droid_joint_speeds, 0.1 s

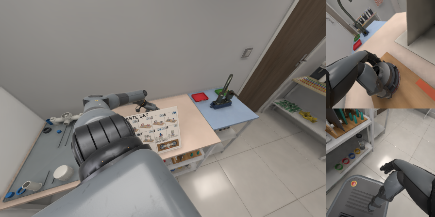R joints -15 13 -32 54 -149 17 -162, 190 -66 587, -37 37 -85, 90 -9 -43, 96, tips 17 -13 122, 29 106 123, 6 107 125, -18 107 121. L joints -10 69 -11 66 120 -44 -75, 385 614 861, 3 -1 -100, -91 42 -3, 82, tips 16 4 123, 28 -93 125, 6 -94 125, -14 -43 56. Torso joints 813. Base. Head 54 46. Camera 96 64 1570, 41 56 -72, 81 -59 0

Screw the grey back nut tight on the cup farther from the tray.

[0.00, 0.02, -0.02, 0.00, 0.03, -0.02, -0.01, 0.00, 0.000, 0.000, 0.000, 0.000, 0.000, 0.000, 0.000, 0.000, 0.000, 0.000, 0.000, 0.000, -0.09, 0.05, 0.02, 0.12, 0.02, 0.06, 0.04, 0.14, 0.000, 0.024, -0.001, 0.000, -0.013, -0.001, 0.000, -0.015, 0.000, 0.000, 0.000, 0.000, 0.000, 0.000, 0.000, 0.00, 0.00, 0.00]
